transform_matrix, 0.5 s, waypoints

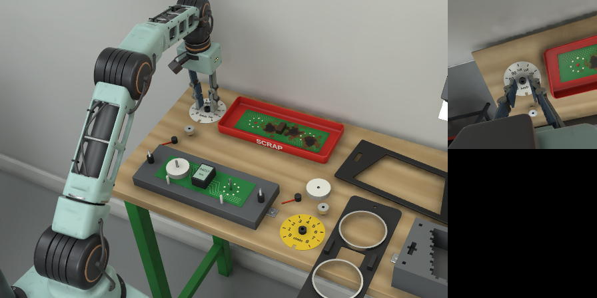R 641 164 2, -1 -1 -100, 13 -99 1, 32. Base. Camera -358 -755 1163, 53 47 -70, 59 -80 -9
matrix: 0.992 0.127 -0.005 0.641 0.126 -0.992 -0.007 0.164 -0.006 0.006 -1.000 0.002; gripper: 0.032
base: 0.000 0.000 0.000

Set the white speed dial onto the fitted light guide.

matrix: 0.993 0.118 -0.004 0.641 0.118 -0.993 -0.007 0.164 -0.005 0.006 -1.000 -0.003
base: 0.000 0.000 0.001
